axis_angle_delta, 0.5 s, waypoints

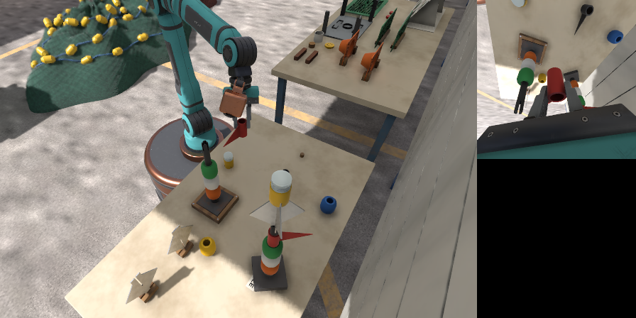R 389 -399 370, 8 -39 -92, 99 17 2, 31. Camera 529 -1069 981, -15 64 -75, 98 19 -4

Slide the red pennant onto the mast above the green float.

position: -9.2 -8.4 6.1; rotation: -0.78 0.56 -0.29 0.9; gripper: 2.7
